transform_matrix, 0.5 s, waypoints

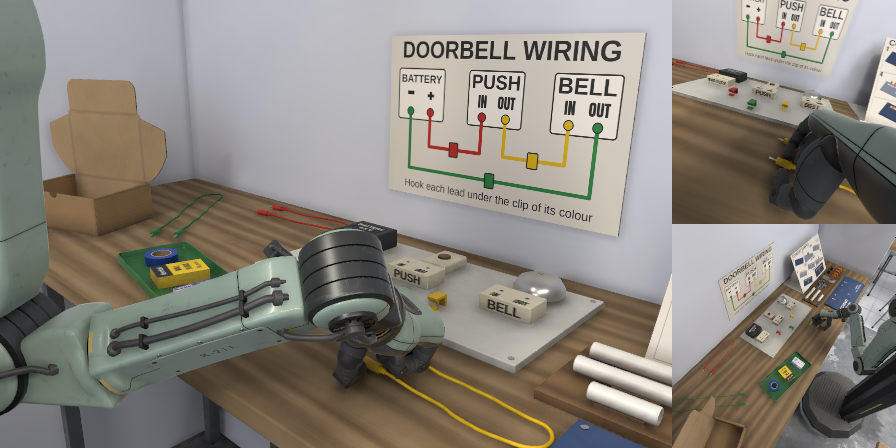R 394 -143 4, 14 41 -90, 99 -12 11, 11, tips 22 35 129, 24 78 131, 8 52 90, -13 48 80. Camera -110 -547 377, 71 65 -29, 67 -74 0
matrix: 0.062 0.988 0.144 0.394 0.906 -0.116 0.407 -0.143 0.418 0.105 -0.902 0.004; gripper: 0.011; thumb: 0.022 0.035 0.129; index: 0.024 0.078 0.131; middle: 0.008 0.052 0.090; ring: -0.013 0.048 0.080

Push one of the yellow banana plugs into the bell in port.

matrix: 0.063 0.987 0.146 0.394 0.906 -0.118 0.407 -0.143 0.419 0.107 -0.901 -0.005; middle: 0.008 0.053 0.089
